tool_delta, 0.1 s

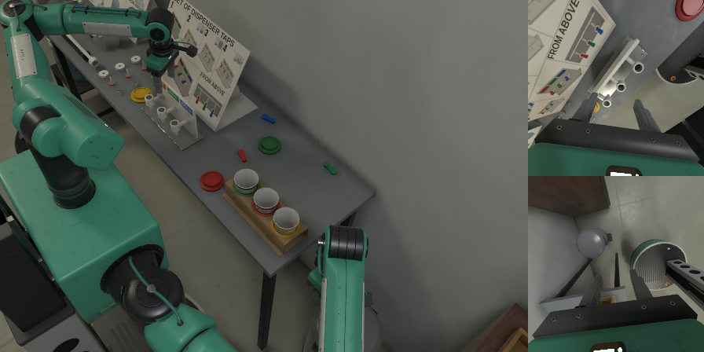R 181 988 440, 0 100 1, -78 1 -62, 51. L -267 990 1117, -7 100 4, -37 1 -93, 68. Base. Camera 1189, 3 79 61, 100 -4 0

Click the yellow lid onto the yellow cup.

R500500500500500500500 L452476504500502500500 B500500500
